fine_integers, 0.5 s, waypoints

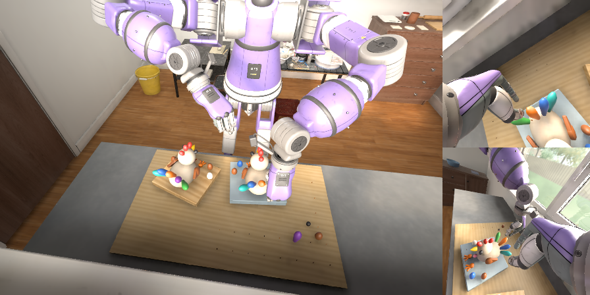R 404 -68 286, -7 19 -98, 69 71 9, 10, tips 15 29 125, 15 65 125, 7 44 74, -10 41 66. L 506 79 148, -48 -4 -88, -87 -9 48, 10, tips 15 -29 124, 15 -63 125, 7 -45 63, -10 -43 56. Base. Camera 911 -11 728, -69 -10 -72, -14 99 0
40353,-6766,28564,-11178,-27831,-2254,1031,1475,2893,12474,1525,6492,12527,661,4356,7387,-993,4059,6634,50595,7906,14806,20261,-18362,-4770,996,1497,-2902,12382,1542,-6320,12527,657,-4476,6298,-1017,-4269,5600,0,0,0

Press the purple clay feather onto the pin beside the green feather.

40382,-6738,28536,-11177,-27824,-2243,1029,1529,2872,12476,1513,6481,12595,656,4353,7375,-992,4066,6634,59246,18078,9489,22613,-21748,-32,2798,1495,-1660,12384,1543,-7674,12525,659,-4313,7378,-1012,-4017,6537,20,-14,-4
